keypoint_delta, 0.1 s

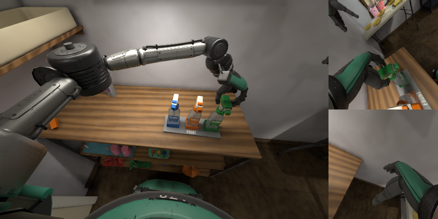R 543 194 306, 0 100 0, 28 0 96, 96, tips 15 -12 123, 21 106 124, 4 106 125, -13 107 122, -28 104 102. L 240 322 292, 4 100 -1, -99 4 11, 42, tips 15 -18 124, 24 -76 126, 7 -75 125, -10 -40 66, -21 -39 59. Base. Camera 545, -1 78 62, 100 1 0

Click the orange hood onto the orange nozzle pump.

R500500500t500500500 L500501500493499501502500500t500500500i500500500m500500500l500500500 B500500500
